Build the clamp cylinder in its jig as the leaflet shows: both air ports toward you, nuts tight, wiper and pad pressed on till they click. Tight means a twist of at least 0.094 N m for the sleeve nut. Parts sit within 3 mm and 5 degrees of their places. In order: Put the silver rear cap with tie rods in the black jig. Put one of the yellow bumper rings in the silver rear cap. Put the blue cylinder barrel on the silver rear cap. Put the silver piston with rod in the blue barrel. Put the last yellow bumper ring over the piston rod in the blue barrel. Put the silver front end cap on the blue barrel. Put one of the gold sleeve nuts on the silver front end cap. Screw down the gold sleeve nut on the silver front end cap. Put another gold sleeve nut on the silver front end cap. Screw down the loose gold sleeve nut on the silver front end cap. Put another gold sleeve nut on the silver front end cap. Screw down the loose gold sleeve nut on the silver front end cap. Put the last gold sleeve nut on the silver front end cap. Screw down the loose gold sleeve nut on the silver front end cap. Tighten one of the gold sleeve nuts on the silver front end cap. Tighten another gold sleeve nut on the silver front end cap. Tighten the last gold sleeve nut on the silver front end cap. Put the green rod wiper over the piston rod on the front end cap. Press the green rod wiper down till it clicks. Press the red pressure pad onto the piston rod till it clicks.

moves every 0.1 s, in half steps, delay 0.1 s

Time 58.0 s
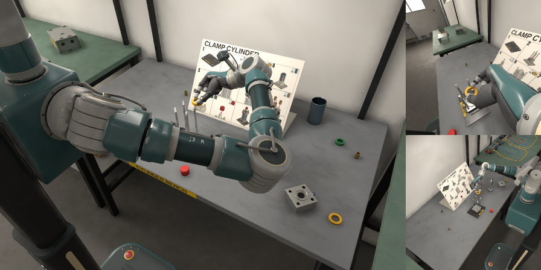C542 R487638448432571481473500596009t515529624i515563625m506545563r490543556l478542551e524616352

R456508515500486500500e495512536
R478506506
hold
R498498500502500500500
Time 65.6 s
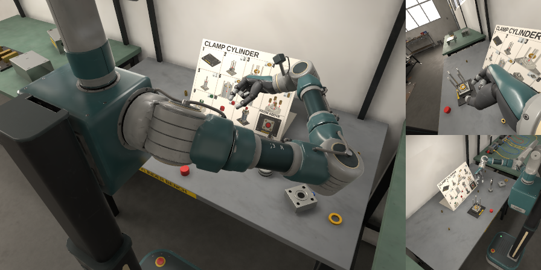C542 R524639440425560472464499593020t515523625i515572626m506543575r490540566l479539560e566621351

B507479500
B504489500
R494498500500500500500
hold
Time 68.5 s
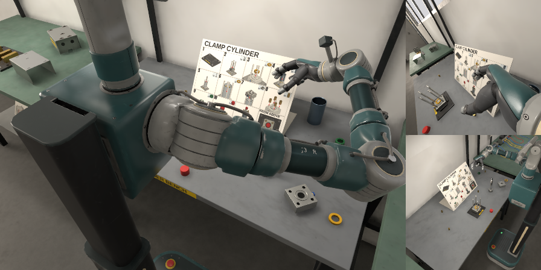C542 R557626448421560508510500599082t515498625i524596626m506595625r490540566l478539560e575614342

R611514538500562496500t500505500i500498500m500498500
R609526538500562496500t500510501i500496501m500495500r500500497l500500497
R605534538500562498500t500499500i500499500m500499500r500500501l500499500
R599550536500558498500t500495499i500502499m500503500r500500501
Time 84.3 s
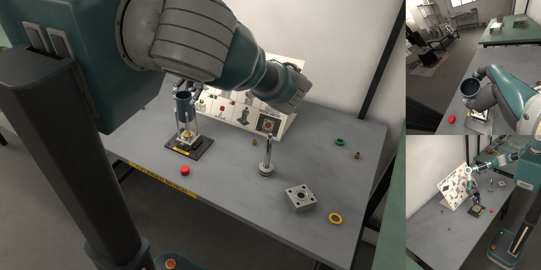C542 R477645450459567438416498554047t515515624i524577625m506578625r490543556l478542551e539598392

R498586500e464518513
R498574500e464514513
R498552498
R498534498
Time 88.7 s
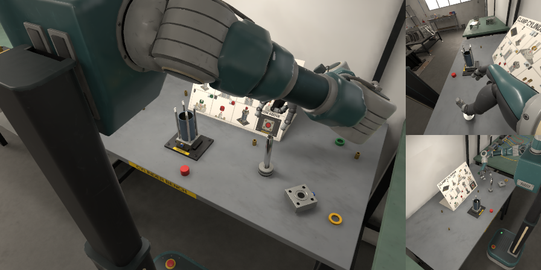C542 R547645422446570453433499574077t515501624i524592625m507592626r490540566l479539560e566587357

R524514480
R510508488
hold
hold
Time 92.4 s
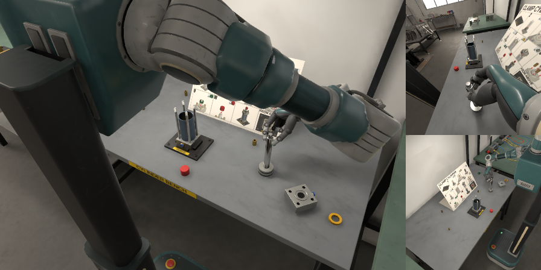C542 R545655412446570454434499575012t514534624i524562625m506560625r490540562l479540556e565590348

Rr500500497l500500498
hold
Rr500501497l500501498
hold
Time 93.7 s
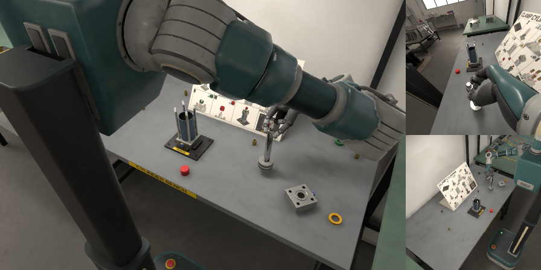C542 R545646412446571454434499575012t513534624i524561625m506560625r490542556l478542551e568585345

hold
Rt507526490r500501500
hold
R496494500
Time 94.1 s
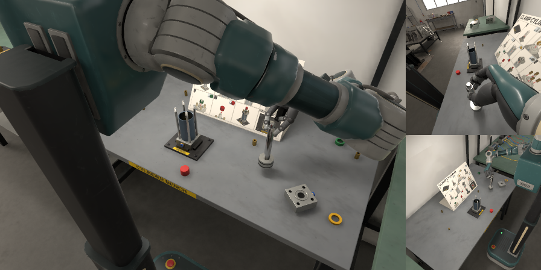C542 R545645412446571454434499575012t514534624i524562625m506560625r490543556l478542551e568585345

R496484502
R494470502
R486448506500502500500
R478428512500504500500
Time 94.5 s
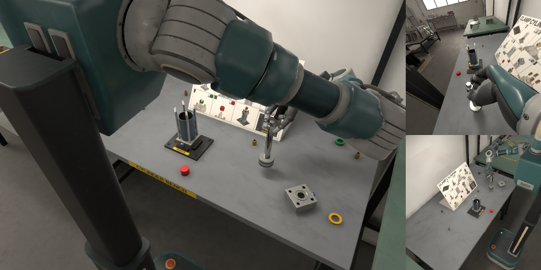C542 R544643413446570454434499575012t514534625i524562625m506560625r490543556l478542551e568584344

R464410519500506500500
R452404527500508500500
R435408535500510500500
R425416543500512500500e510478510
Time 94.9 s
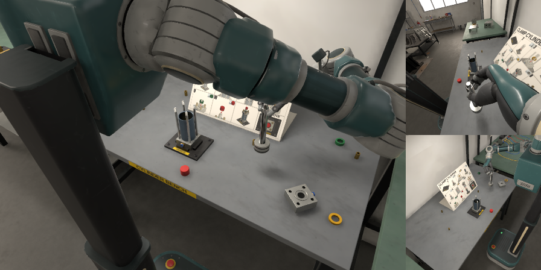C542 R537624417444571457438499578012t515534625i524562625m506560625r490543556l478542551e571579341

R413430547498512500500e506488520
R409440551498514500500e502498528
R403452552500514500500e497508536
R399460554502516500500e495508542
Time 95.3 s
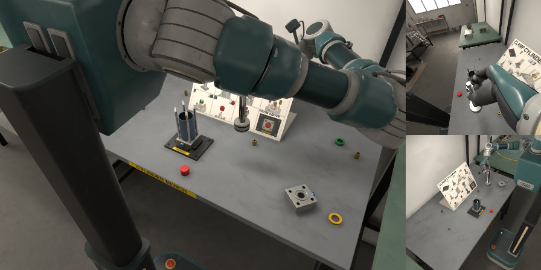C542 R519611427441571461445500583012t515534625i524562625m506560625r490543556l478542551e571578347

R397468556500516500500
R395476556500516500500
R395484558500516498500
R397492556500516498500
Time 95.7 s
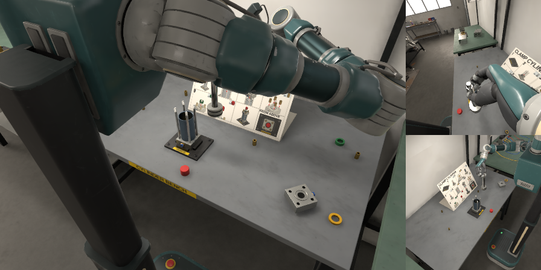C542 R499606438437571467454500589012t515534625i524562625m506560625r490543556l478542551e569581359

R407500550500516500500
R421506541502514500500e479512550
R444508527502510500500e485508536
R466506517
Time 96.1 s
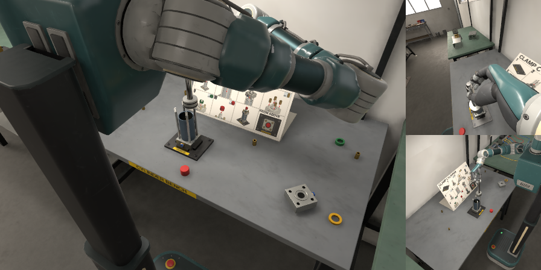C542 R481606448435571473462500593012t515534625i524562625m506560625r490543556l478542551e565583370

R484504508
R494500504500502500500
R496498500
hold
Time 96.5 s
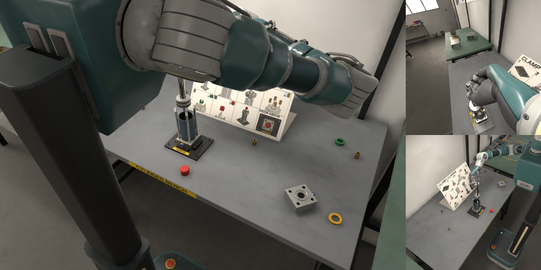C542 R479607450434571474464500593012t515534625i524562625m506560625r490543556l478542551e564584371

hold
R498504498502500500500
R500512498504500498500
R500526498506500498500
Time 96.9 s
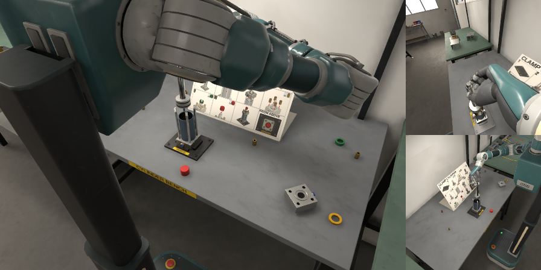C542 R478608450434571475464500593012t515534625i524562625m506560625r490543556l478542551e564585370

R498538498506500500500
R498548498
R498548498
R498538500
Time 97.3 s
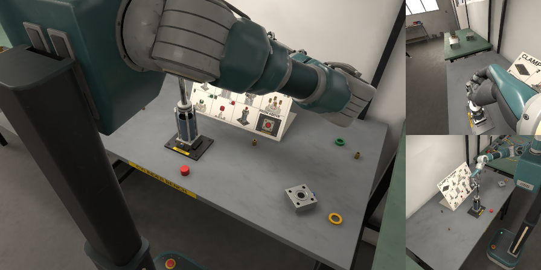C542 R479615450434572477464497593012t515534625i524562625m506560625r490543556l478542551e562588368

R496526500i498486495
R496516500
R496508498
R498502498
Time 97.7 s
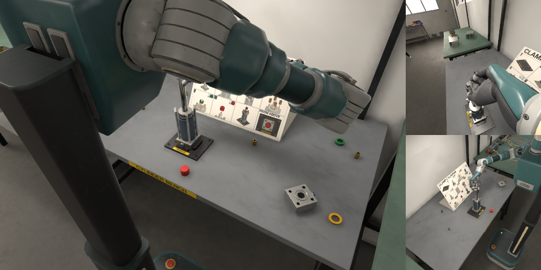C542 R479622450434572477464497593012t515534625i524562625m506560625r490543556l478542551e561591367

hold
hold
hold
R498506500
R498520500
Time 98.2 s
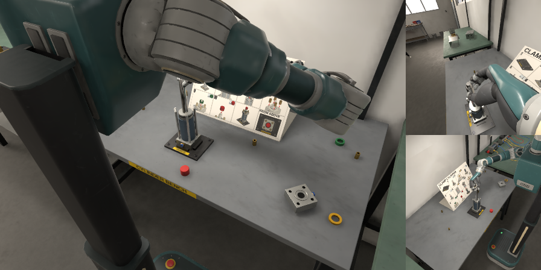C542 R479622450434572477464497593012t515534625i524562625m506560625r490543556l478542551e561591367

R496540500
R496554498
R498562498
R498562500e484520498
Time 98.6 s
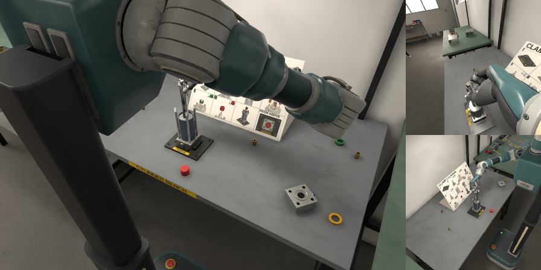C542 R479630450434572477464497593012t515534625i524562625m506560625r490543556l478542551e559594366

R498550500
R498536500
R498520500
R496510498
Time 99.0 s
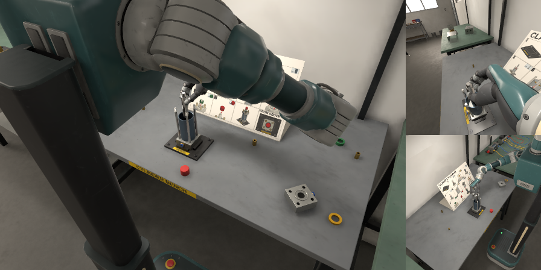C542 R479641450434572477464497593012t515534625i524562625m506560625r490543556l478542551e555598365

hold
Rt505525490i497485494
hold
hold
R498502500t503513496i499492498m500494498
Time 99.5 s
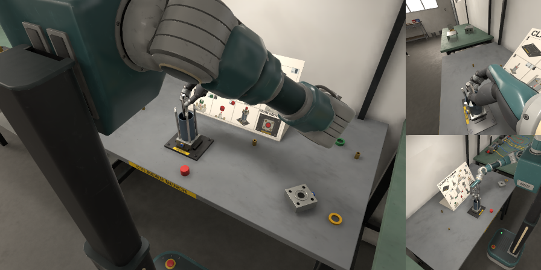C542 R479642450434572477464497593012t515534625i524562625m506560625r490543556l478542551e555598365

Rt500501500i501500500m500500501
Rt500499500i500501500m500501500
Rt500498500i500501500m500502500
Rt500498500i499502500m500503500
Rt500498500i500502500m500503500
Rt500492500i500508500m500508500r500498503l500499503
Rt500487500i500512500m500512500r500497504
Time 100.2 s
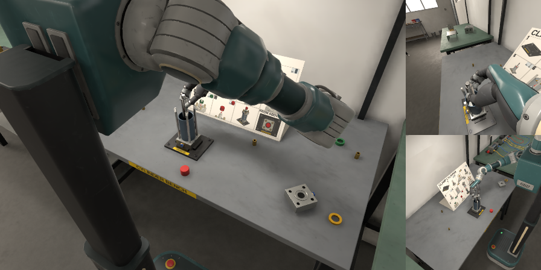C542 R479642450434572477464497593020t515530625i524566626m506564626r490543556l478541551e555599365

Rt500487500i500512500m500513500r500498506l501498506
Ri499506500r500499505
Rr500500504l500500503
Rl500500502
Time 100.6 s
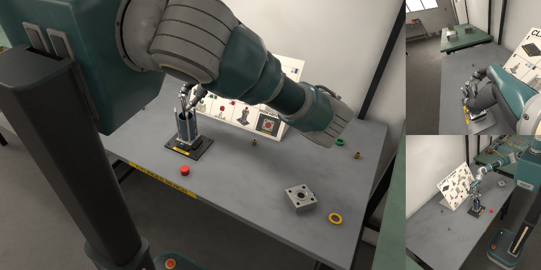C542 R479642450434572477464497593047t515516625i523578626m506578626r490540564l478540557e555599365

Rr500500502
Rr500500502
R500496500l501500501
R504490502
R514476504
R524458508
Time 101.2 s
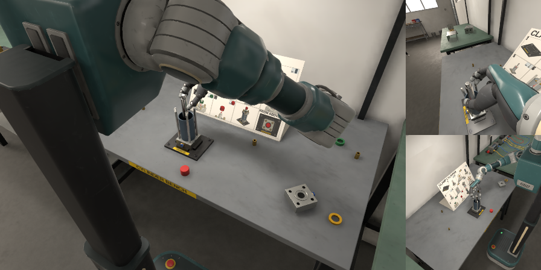C542 R480641450434572477464497593048t515515625i523578626m506578626r490540566l479539559e556598365

R528452512
R524458510
R514474506
R506486502
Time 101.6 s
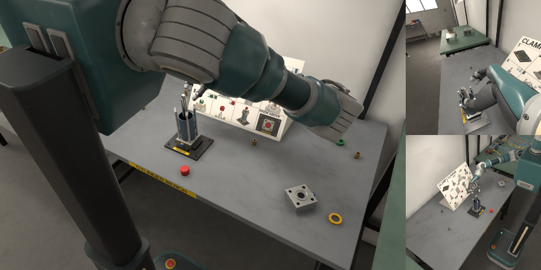C542 R485633452434572477464497593048t515515625i523578626m506578626r490540566l479539559e559594366

hold
hold
hold
B499497500
B496488500
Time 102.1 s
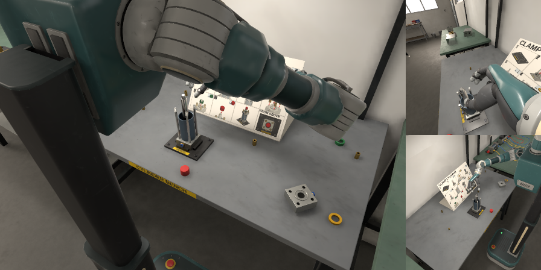C542 R486632452434572477464497593048t515515625i523578626m506578626r490540566l479539559e559594366

B492476500
B489464500
B487457500
B487456500
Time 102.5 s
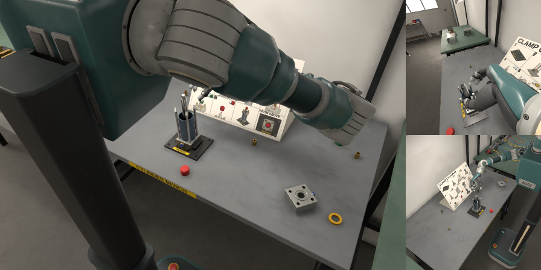C542 R492632445434572477464497593048t515515625i523578626m506578626r490540566l479539559e568594356

B488461500
B491471500
B495484501
hold
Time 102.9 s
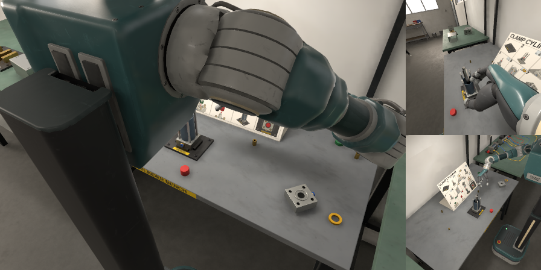C542 R504632432434572477464497593048t515515625i523578626m506578626r490540566l479539559e576594346

hold
hold
hold
hold
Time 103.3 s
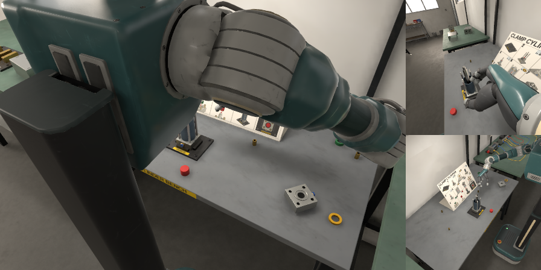C542 R502632433434572477464497593048t515515625i523578626m506578626r490540566l479539559e576594347

hold
hold
hold
hold
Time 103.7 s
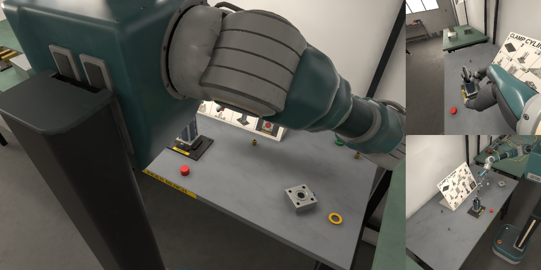C542 R503632432434572477464497593048t515515625i523578626m506578626r490540566l479539559e576594346

hold
hold
Rt500496500i500505501m500494497
Rt500488501i497514501m499481486
Rt500479499i495521499m499470469
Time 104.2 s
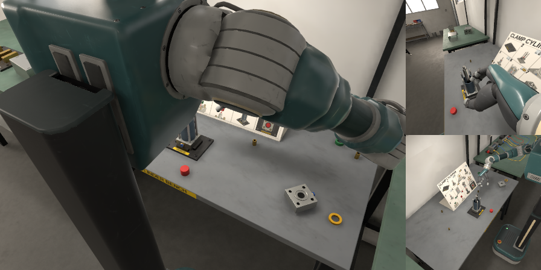C542 R503632433434572477464497593049t515513625i523582627m506574623r490540566l479539559e576594346

Rt500478498i494521497m501474457
Rt500484497i495513497m501487466
hold
Rm500500494
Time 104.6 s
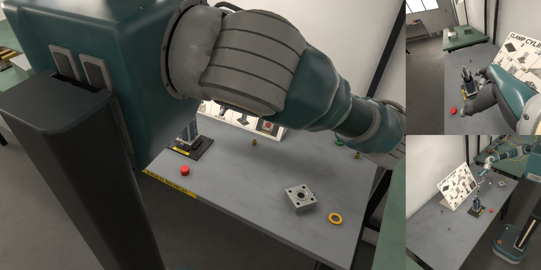C542 R503632433434572477464497593069t515490624i517605624m506544580r490540566l479539559e576594346

hold
hold
hold
R506500492t500511502i499491502
R520500480500502500500t500516502i499485502
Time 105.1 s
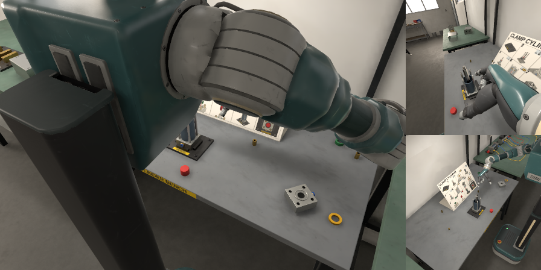C542 R503632433434572477464497593072t515488623i516605624m506544574r490540566l479539559e576594346

R541502463500506498500t500516501i500485501
R559508449500508498500t500512500i500489500
R577516435500510498500t500511500i500490500
R587522427500510498500i500490500
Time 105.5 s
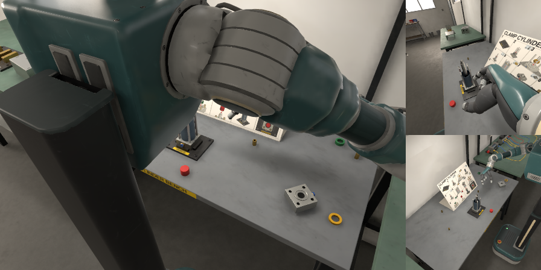C542 R515633423434573481469497595041t515509624i515585626m506544574r490540566l479539559e581591333

R591528423500510498500t500506500i500497500
R591530423500510498500i500497500e515468410
R591534423498510498500i500496500e511464416
R591536423498510498500t500509499i501488498m500500498r500500498l500500499
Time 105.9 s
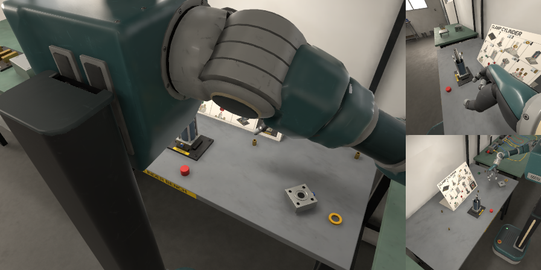C542 R534639408434574486476497597032t515515624i515579626m506544574r490540566l479539559e584585314

R589538423500510498500t500502500i500497500m500499500r499500500l500500501
R589540425500510498500t500499500i500504500m500500501r500500501l500500501
R589542425500510496500r500500501
R589544425498510496500
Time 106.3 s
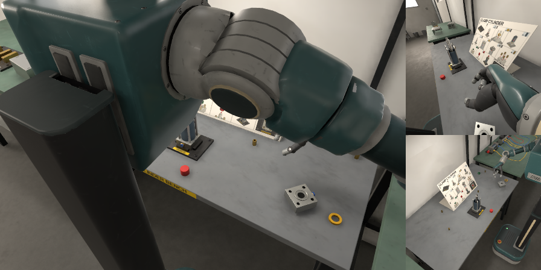C542 R551646395434574490482498598028t515517624i515577625m506544574r490540566l479539560e584581304

R587546427498510498500t500499500
R585548427500510498500e494492476
R585552429500510498500e494500486
R583558429498510496500e492510494
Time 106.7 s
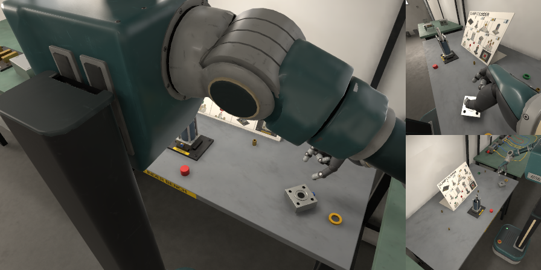C542 R572657379435576495490498600031t515516624i515579625m506544574r490540566l479539560e582578295

R579566433498508498500e486528504
R571570439500508498500e486542516
R559572449500506498500
R545566461498506498500
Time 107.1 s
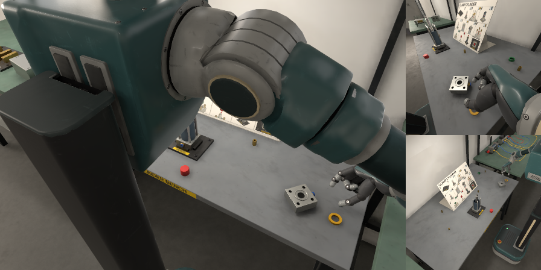C542 R586670368435576499496498600031t515515624i515579625m506544574r490540566l479539560e580582296

R528552474
R514534486
R504516494500500498500
hold
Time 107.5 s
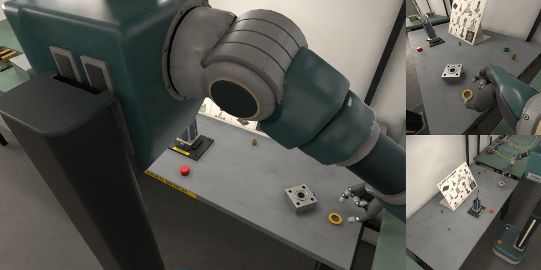C542 R592679364435576499498499600031t515515624i515579625m506544574r490540566l479539560e578591302

hold
R496498500
hold
R496502500
R492508502
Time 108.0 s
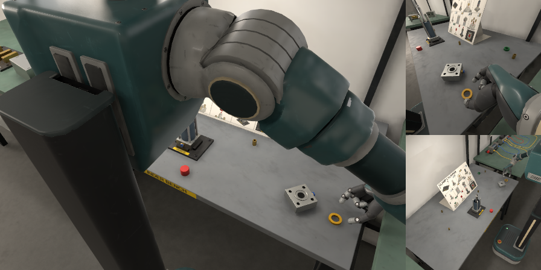C542 R592680363436577500498499600031t515515624i515579625m506544574r490540566l479539560e577591303

R486516502
R482526502
R480530500
R480530500
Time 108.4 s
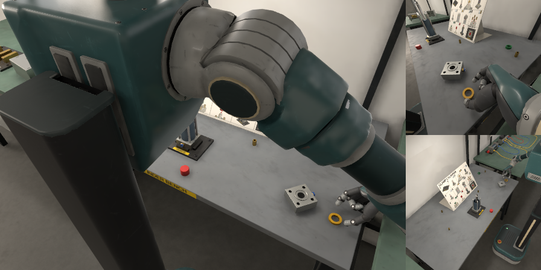C542 R590684364436577500498499600031t515515624i515579625m506544574r490540566l479539560e576593304

R484524500498500498500
R488514500
R494506500
hold
